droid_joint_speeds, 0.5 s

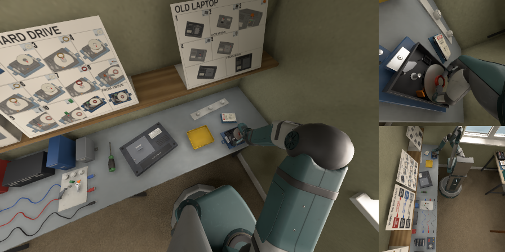R joints -50 48 112 -20 -28, 421 427 28, 29 -9 -95, 31 95 0, 16, tips 16 25 106, 17 68 108, 7 44 67. Torso joints 629. Base. Head 68 62. Camera -36 232 801, 18 43 -88, 93 -38 0

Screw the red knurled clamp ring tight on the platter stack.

[0.04, -0.01, -0.04, 0.14, 0.67, 0.99, 0.000, 0.000, 0.000, 0.000, 0.000, 0.000, 0.000, 0.002, -0.007, 0.000, 0.000, 0.000, -0.002, 0.00, 0.00]
